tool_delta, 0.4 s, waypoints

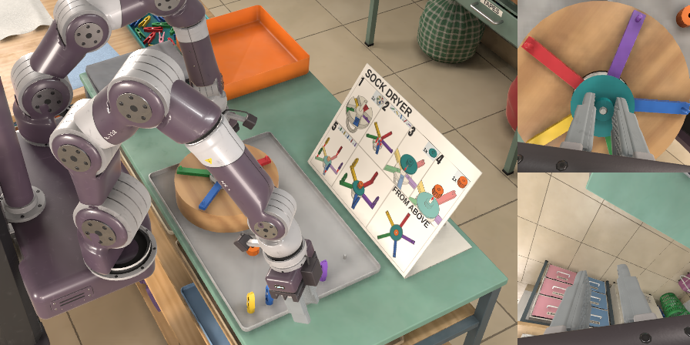R 88 1096 779, 27 96 -9, 38 -2 93, 33. L -66 1279 1314, 17 98 -12, -53 -1 -85, 22. Base. Camera 2247, 1 71 71, 100 -1 0

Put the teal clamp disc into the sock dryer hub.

R500500500 L497500512500500500490 B500500500
